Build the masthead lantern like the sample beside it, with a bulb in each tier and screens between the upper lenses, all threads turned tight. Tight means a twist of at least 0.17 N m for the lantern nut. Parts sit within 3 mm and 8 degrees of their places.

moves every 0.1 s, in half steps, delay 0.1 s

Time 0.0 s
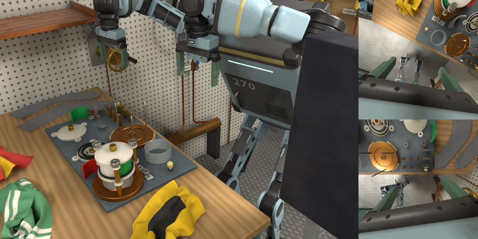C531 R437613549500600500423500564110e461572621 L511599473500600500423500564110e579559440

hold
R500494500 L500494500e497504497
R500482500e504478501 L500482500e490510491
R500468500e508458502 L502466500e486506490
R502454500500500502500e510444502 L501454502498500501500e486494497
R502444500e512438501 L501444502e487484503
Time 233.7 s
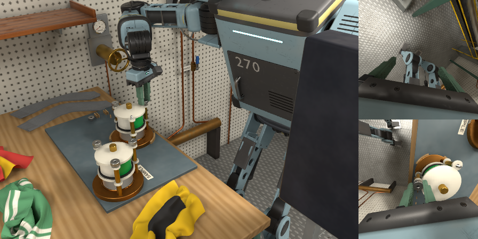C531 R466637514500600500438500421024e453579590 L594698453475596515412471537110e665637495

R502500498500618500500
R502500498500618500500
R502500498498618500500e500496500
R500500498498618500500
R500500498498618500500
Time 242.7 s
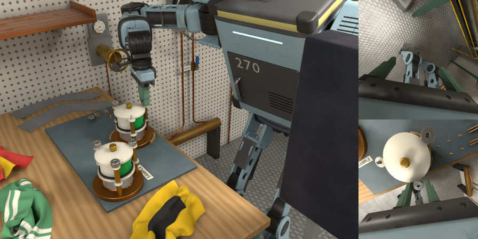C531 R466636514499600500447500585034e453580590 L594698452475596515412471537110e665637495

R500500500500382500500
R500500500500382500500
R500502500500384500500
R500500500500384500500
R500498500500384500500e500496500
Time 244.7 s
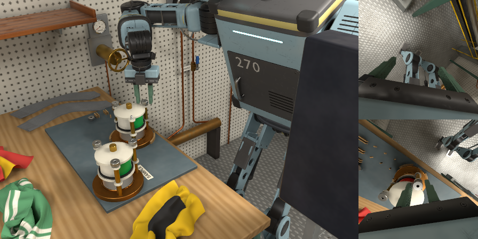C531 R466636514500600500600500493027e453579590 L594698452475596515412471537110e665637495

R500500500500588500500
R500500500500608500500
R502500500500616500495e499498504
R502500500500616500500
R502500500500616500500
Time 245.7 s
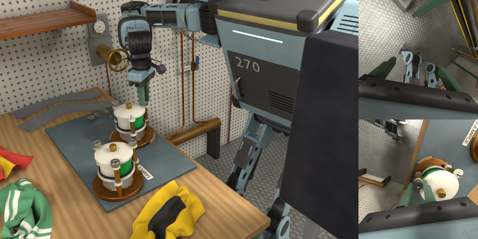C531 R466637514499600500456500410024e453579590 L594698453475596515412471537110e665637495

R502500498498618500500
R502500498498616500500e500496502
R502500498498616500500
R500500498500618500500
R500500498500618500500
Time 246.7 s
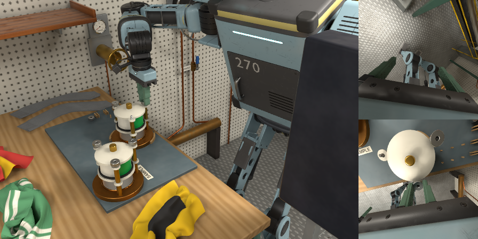C531 R466637514500600500450500587024e453580590 L594698453475596515412471537110e665637495

R500500498498618500500
R500500498498616500500
R500500500500616500500
R500500500500614500500e500496500
R500500500500600500500
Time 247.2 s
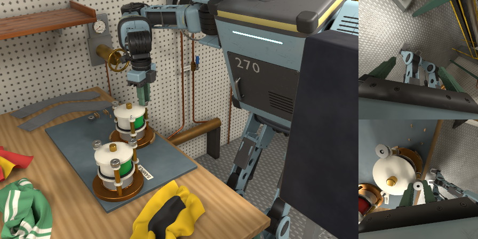C531 R466637514500600500553500585024e453581590 L594698452475596515412471537110e665637495

R500500500500582500500
R500500500500548500500
hold
hold
hold
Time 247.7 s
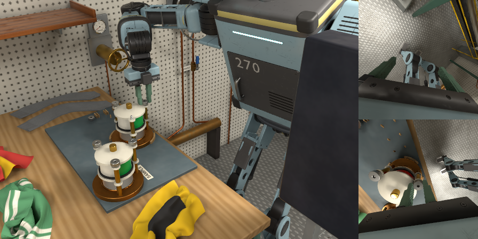C531 R466637514500600500586500550024e453580590 L594698452475596515412471537110e665637495

R500500500500468500510
R500500500500434500509
R500500500500408500500
R500500500500390500500
R500500500500382500500e500494500
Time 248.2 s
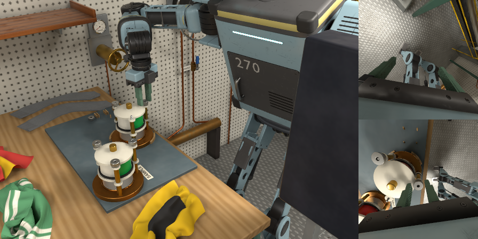C531 R466637514500600500550500587033e453581590 L594698452475596515412471537110e665637495

R500498500500382500500
R500498500500382500500
R500500500500382500500
R500500500500382500500
R500500500500382500500e500498502
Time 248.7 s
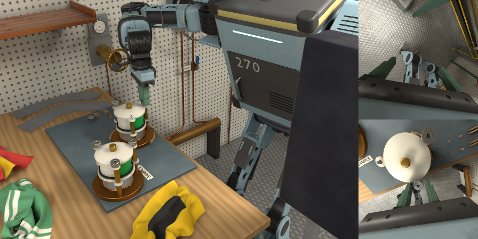C531 R466636514500600500446500584033e453580590 L594698453475596515412471537110e665637495

R500500500500380500500
R500500500500382500500
R500500500500382500500e500494500
R500500500500380500500
R500500500500380500500
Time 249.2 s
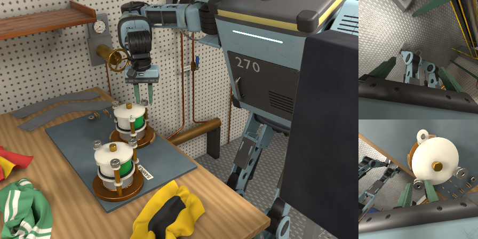C531 R466636514500600499400500491033e453580590 L594698452475596515412471537110e665637495

R500502500500382500500
R500500500500382500500
R500500500500382502500
R500500500500380500500e498494500
R500500500500382500500
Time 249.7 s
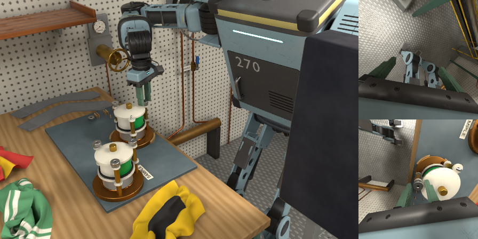C531 R466637514500600500463500407033e453580590 L594698453475596515412471537110e665636495

R500498500500382500500
R500498500500382500500
R500500500500382500500
R500500500500384500500
R500500500500398500500e500494500
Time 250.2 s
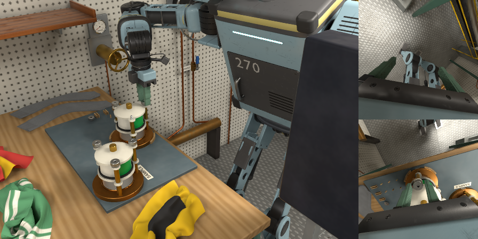C531 R466636514500600500566500424033e453580590 L594698452475596515412471537110e665637495

R500500500500424500467
R500500500500484500500
R500502500500546500500
R502502500500588500500
R502502500500610500500
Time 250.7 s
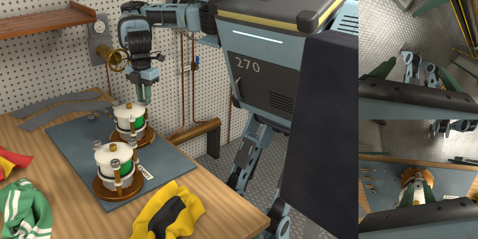C531 R466636514499600500578500438024e453579590 L594698453475596515412471537110e665637495

R502502500500618500500
R502502500500620500500e500498502
R502502500500620500500
R502502498498620500500
R502502498498620500500
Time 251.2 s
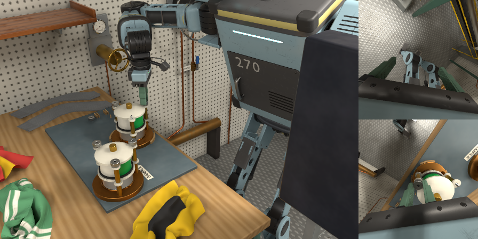C531 R466636514499600500482500402024e453579590 L594698452475596515412471537110e665637495

R502502498500620500500e498496498
R502502498500618500500
R502502498498618500500
R502502498498618500500
R500502498498618500500
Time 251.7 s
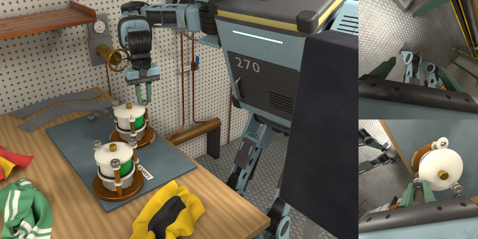C531 R466636514500600500404500470024e453579590 L594698453475596515412471537110e665637495

R500502498500618500500
R500502498500620500500e498496498
R500502498500618500500
R500502498500618500500
R500502498500620500500
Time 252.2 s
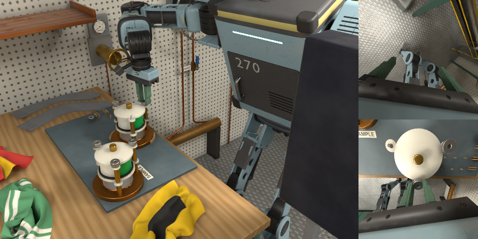C531 R466636514500600500429500570024e453579590 L594698453475596515412471537110e665637495

R500502498500618500500
R500502498500604502500
R500500498500582502500
R500500500498548500500
hold
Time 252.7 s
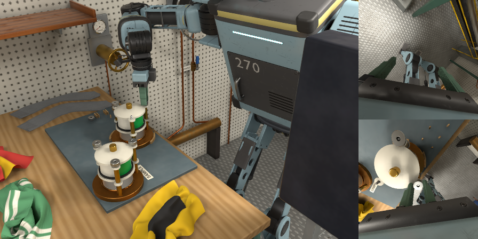C531 R466637514499600500506500600024e453581589 L594698453475596515412471537110e665637495

hold
hold
R500500500500502500511
hold
hold
hold
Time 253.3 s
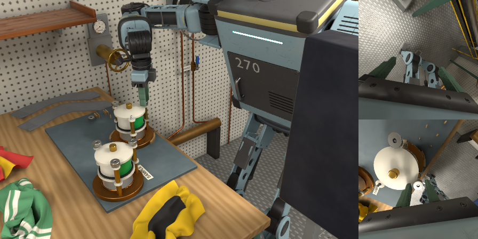C531 R466637514500600499513501599034e453581590 L594698452475596515412471537110e665637495

R500494500
R498480500e500486500
R485464504500490500500
R463454515500474500500
R440466525500458500500
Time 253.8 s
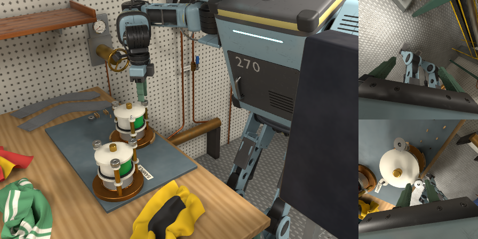C531 R464631514500600499508501600034e454578591 L594698452475596515412471537110e665636495

R418490532500442500500
R408514537502434500500
R405522539502432500500
R403520538500430502505
R406520537500430502500
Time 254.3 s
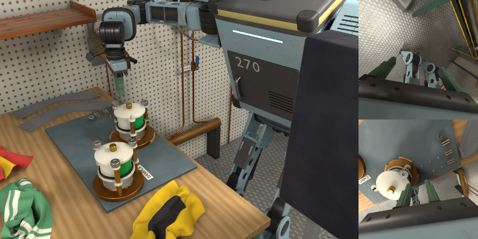C531 R442631524500600500455500589034e458577599 L594698453475596515412471537110e665636495

R408522537500430500500
R408524537500430500500
R412532534500436502500
R423544531500444502500
R440558525502454500500
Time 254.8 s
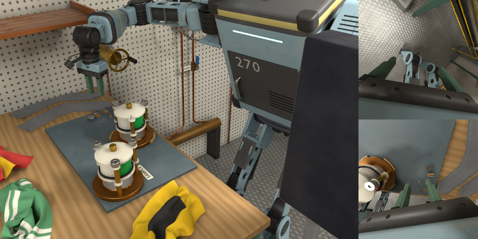C531 R418638533500600499412501547039e459578599 L594698453475596515412471537110e665636495

R457568518502466502500
R475574508500478502500
R487572504500490500500e492510485
R496560501500496500500
R498540500
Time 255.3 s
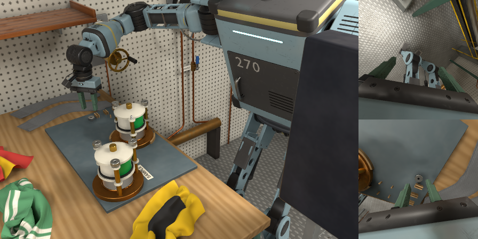C531 R409656537501600500404501526039e456582595 L594698453475596515412471537110e665637495

R502524500
hold
R500502500
hold
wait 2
R500510500
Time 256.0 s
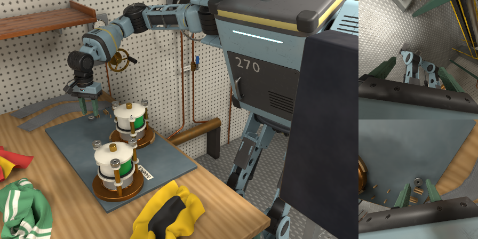C531 R409661537500600499404500526039e456583594 L594698452475596515412471537110e665637495

R500522500
R500526500
R500522500
R500512500
hold
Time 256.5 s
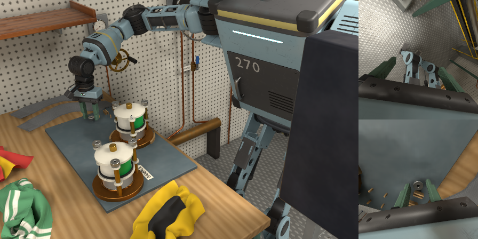C531 R409666537500600499404501526039e455585593 L594698452475596515412471537110e665637495

R500500500
R500500500500500500481
hold
hold
hold
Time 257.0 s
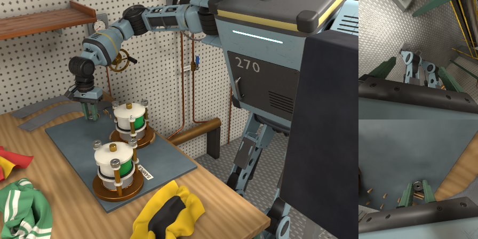C531 R409666537500600499404500526024e455585593 L594698452475596515412471537110e665637495

hold
R500500500500500500495
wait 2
R500486500
R500468500
R500440500
R502418498500496500500
R510404489500482500500
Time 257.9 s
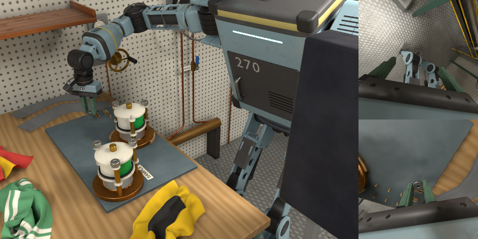C531 R409657537500600499403500526024e456583594 L594698452475596515412471537110e665637495

R521404479500464500500
R536418465500440500500
R547436452500420500500
R554458447500408498500
R557472444500404498500e489494480
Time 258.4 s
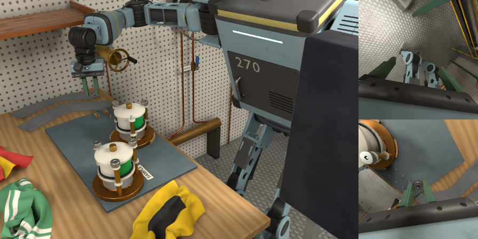C531 R418635529500600499403499475024e457579596 L594698453475596515412471537110e665637495

R559480444500404500500e487492476
R559482446500404500500
R559484446500404500500
R557486444500404500500
R557484446500404500500
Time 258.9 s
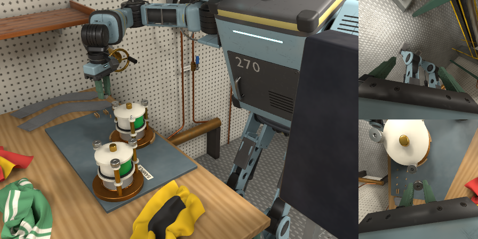C531 R433630514500600500459499409024e453578589 L594698452475596515412471537110e665637495

R557484444500404500500e482496455
R557484444500404500500e483494453
R557484446500404500500e485496451
R557484446500404500500e486498445
R557490446500406500500e488500446
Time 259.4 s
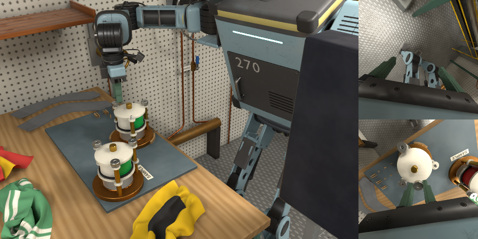C531 R448626499499600500546500411024e449577577 L594698452475596515412471537110e665637495

R549510455500420498500e491506452
R538528465500438500500
R521538481500464500500
R507528493498486500500
R502516500
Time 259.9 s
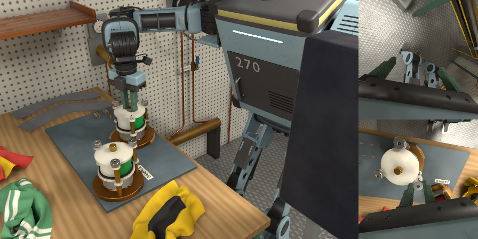C531 R458630490499600499586501450024e446579566 L594698452475596515412471537110e665637495

hold
hold
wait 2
R498500500
R500504498
R500508498
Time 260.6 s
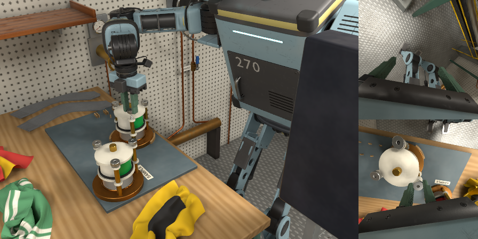C531 R458632490499600499587500450024e446580566 L594698453475596515412471537110e665637495

R500510500502500500500
R500510500
R500510500
R500510500
R500510500
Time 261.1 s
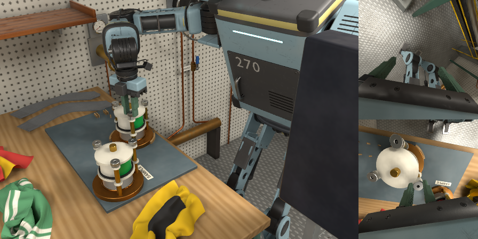C531 R458635489499600500587501450024e446581566 L594698452475596515412471537110e665637495

R500508500
R500506500
R500504500
hold
hold
R500504500500530500500
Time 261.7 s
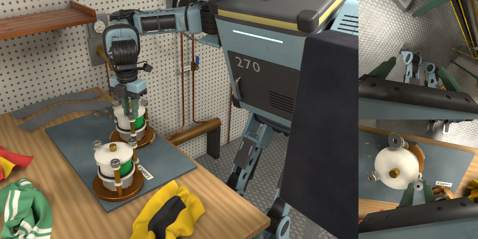C531 R458636489499600500587501450024e446582566 L594698453475596515412471537110e665637495

R500504500500564500500
R500504500500590500500
R500506500498606500500e500500502
R500506500498616500500
R500504500500618500500
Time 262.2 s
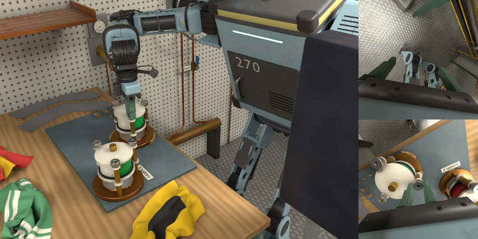C531 R458636489499600499533500406024e446583566 L594698453475596515412471537110e665637495

R500504500500616500500
R502504500500616500500e500502500
R500504500500616500500
R500504500500618500500
R500504500498618500500
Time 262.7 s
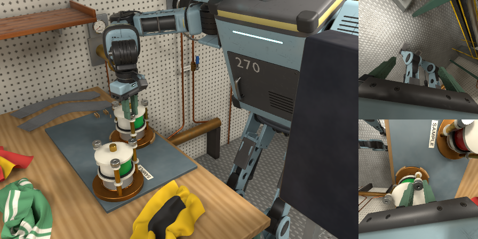C531 R458636489499600500433499426024e446583566 L594698453475596515412471537110e665637495

R500504500498616500500e502504502
R500504500500616500500
R500504500500616500500e500500498
R500504500500616500500
R500504500498616500500
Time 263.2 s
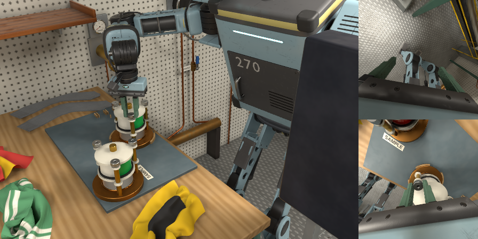C531 R458636489499600500403499523024e447584566 L594698453475596515412471537110e665637495

R500504500498616500500
R500504500500616500500e500502500
R500504500500616500500
R500504500500616500500
R500504500500616500500e500504500
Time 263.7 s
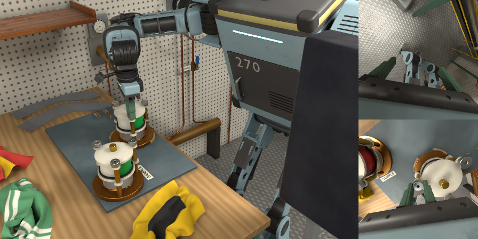C531 R458636489499600500473500596024e447585566 L594698453475596515412471537110e665637495

R500504500498618500500
R500504500498616500500
R500504500500612500500
R500504500500600500500e500502500
R500504500500580500500
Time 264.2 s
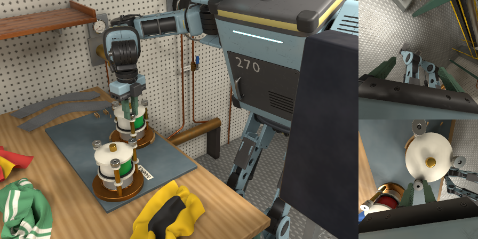C531 R458636489499600500569500572024e447587565 L594698453475596515412471537110e665637495

R500504500500546500500
R500504500500518500500
hold
hold
R500500500
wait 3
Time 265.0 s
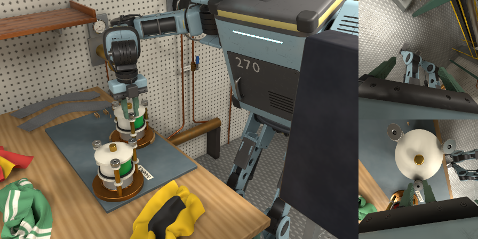C531 R458636489499600500587501549024e447587565 L594698452475596515412471537110e665637495

R500502500500468500510
R500504500500434500509
R500504500500408500500
R500502500500392500500
R500500500500384500500e500492502
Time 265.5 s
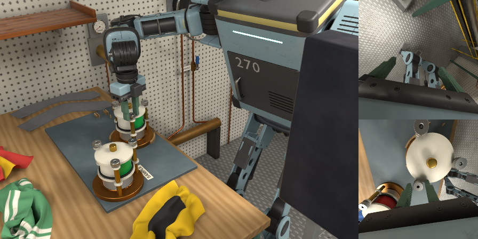C531 R458637489499600500552501586033e447587566 L594698452475596515412471537110e665637495

R500500500500382500500
R500500500500384500500
R500500500502384500500
R500498500502384500500e498492498
R500500500500382500500
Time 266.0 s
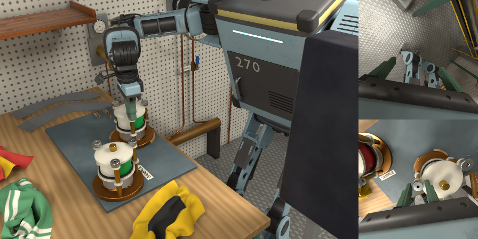C531 R458637489499600500449500586033e447586566 L594698453475596515412471537110e665637495

R500500500500382500500
R500500500502382500500
R500500500502382500500e498492498
R500500500502384500500
R500498500500384500500
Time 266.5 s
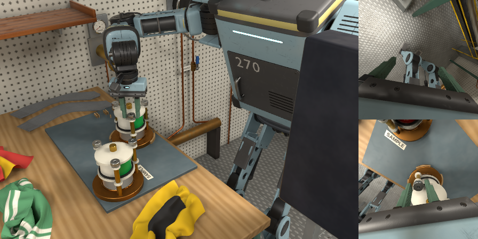C531 R458637489499600500400499495033e447585566 L594698453475596515412471537110e665637495

R500500500500382500500
R500500500500382500500e500494500
R500500500502384500500
R500500500502384500500
R500500500500382500500
